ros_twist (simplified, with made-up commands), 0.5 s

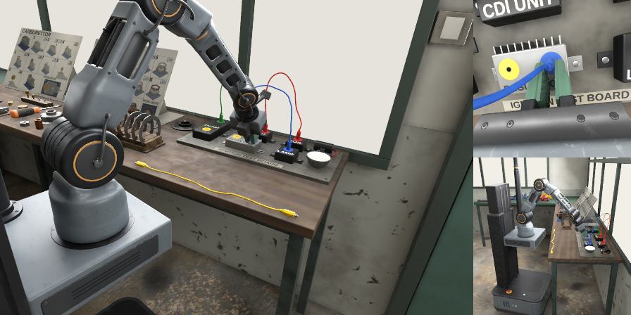R 578 -19 60, 50 11 -86, 22 -98 0, 11. Base. Camera -188 -544 425, 72 54 -43, 63 -78 7

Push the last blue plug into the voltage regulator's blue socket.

twist: {linear: {x: 0.000, y: 0.000, z: 0.034}, angular: {x: 0.00, y: 0.00, z: 0.00}}
gripper: {position: 0.000}
cmd_vel: {linear: {x: 0.000, y: 0.000}, angular: {z: 0.000}}
